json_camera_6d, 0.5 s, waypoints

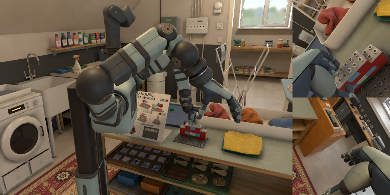R 201 54 648, 2 95 31, 99 2 -12, 81, tips 13 -10 103, 18 89 104, 3 90 105, -11 90 102. L 282 161 1398, 3 96 27, -48 25 -84, 28, tips 13 -11 91, 13 -67 91, 5 -36 60, -8 -34 53. Base. Camera 701, -2 -95 -31
{"right": {"position": [0.201, 0.054, 0.648], "rotation": [0.118, -0.313, 0.942, 0.993, 0.016, -0.119], "gripper": 0.081, "thumb": [0.013, -0.010, 0.103], "index": [0.018, 0.089, 0.104], "middle": [0.003, 0.090, 0.105], "ring": [-0.011, 0.090, 0.102]}, "left": {"position": [0.282, 0.161, 1.398], "rotation": [0.878, 0.103, -0.468, -0.478, 0.249, -0.842], "gripper": 0.028, "thumb": [0.013, -0.011, 0.091], "index": [0.013, -0.067, 0.091], "middle": [0.005, -0.036, 0.060], "ring": [-0.008, -0.034, 0.053]}, "base": [0.000, 0.000, 0.000]}

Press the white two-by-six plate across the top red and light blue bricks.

{"right": {"position": [0.202, 0.055, 0.648], "rotation": [0.118, -0.313, 0.942, 0.993, 0.018, -0.118], "gripper": 0.081, "thumb": [0.013, -0.010, 0.103], "index": [0.018, 0.089, 0.104], "middle": [0.003, 0.090, 0.105], "ring": [-0.011, 0.090, 0.102]}, "left": {"position": [0.278, 0.180, 1.394], "rotation": [0.875, 0.127, -0.468, -0.484, 0.281, -0.829], "gripper": 0.029, "thumb": [0.013, -0.011, 0.091], "index": [0.013, -0.067, 0.091], "middle": [0.005, -0.037, 0.062], "ring": [-0.008, -0.034, 0.055]}, "base": [0.000, 0.000, 0.000]}
